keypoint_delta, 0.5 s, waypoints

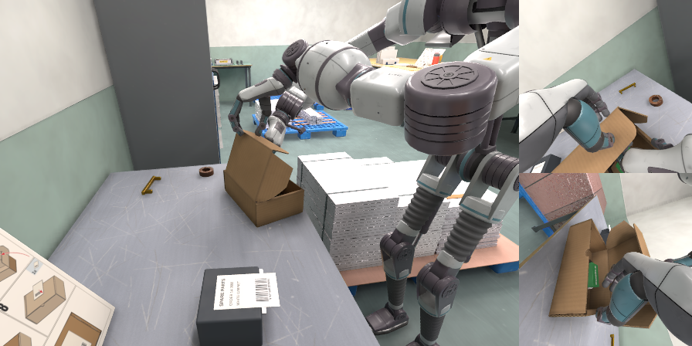R -23 396 887, -66 75 -12, 0 -16 -99, 48, tips 21 25 153, 30 93 155, 6 93 154. L -38 263 844, -17 98 -2, 97 17 15, 37, tips 20 -28 153, 30 -86 155, 6 -85 155. Base. Camera 496, -1 44 90, 100 2 0

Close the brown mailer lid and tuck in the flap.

R497507503501502509501498487t507489501i500500500m500500500 L468522480482498496504499499t501492499i500504499m500503499 B500500500
